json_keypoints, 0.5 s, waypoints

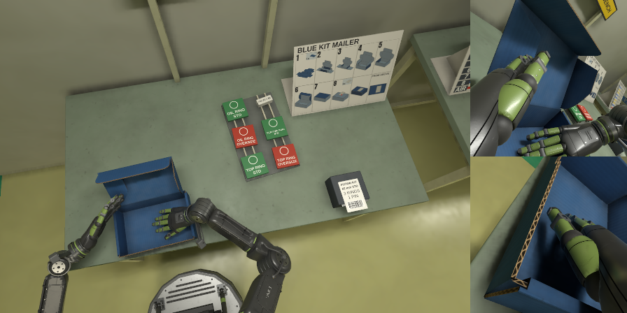R 423 -98 793, 2 -5 -100, 8 100 -5, 30, tips 56 104 74, 25 143 98, 0 155 100, -18 143 100, -40 123 85. L 440 78 941, -15 -99 -7, -99 15 -7, 28, tips 55 -104 75, 27 -143 96, 4 -150 106, -14 -139 103, -39 -121 87. Base. Camera 252 -264 1945, 33 -7 -94, -21 -98 0
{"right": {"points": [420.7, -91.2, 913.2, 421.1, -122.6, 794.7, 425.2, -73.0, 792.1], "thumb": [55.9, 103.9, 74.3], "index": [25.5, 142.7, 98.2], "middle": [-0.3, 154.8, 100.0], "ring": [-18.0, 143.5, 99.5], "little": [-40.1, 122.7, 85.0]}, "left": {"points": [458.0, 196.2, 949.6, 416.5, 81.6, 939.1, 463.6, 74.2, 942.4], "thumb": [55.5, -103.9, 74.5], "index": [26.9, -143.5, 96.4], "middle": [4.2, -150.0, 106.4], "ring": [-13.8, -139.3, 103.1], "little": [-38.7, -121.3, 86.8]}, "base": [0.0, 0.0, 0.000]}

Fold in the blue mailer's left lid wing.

{"right": {"points": [424.9, -87.5, 900.5, 422.3, -120.3, 783.8, 424.6, -86.5, 779.2], "thumb": [56.2, 103.9, 75.1], "index": [27.9, 141.8, 98.1], "middle": [5.2, 126.1, 123.2], "ring": [-17.0, 145.3, 95.7], "little": [-40.0, 122.3, 85.1]}, "left": {"points": [448.6, 200.6, 952.1, 404.1, 87.1, 941.5, 451.1, 78.5, 944.5], "thumb": [55.0, -104.2, 74.3], "index": [26.9, -143.4, 97.2], "middle": [4.1, -153.3, 102.0], "ring": [-21.4, -148.2, 92.2], "little": [-40.8, -123.1, 84.0]}, "base": [0.0, 0.1, 0.000]}
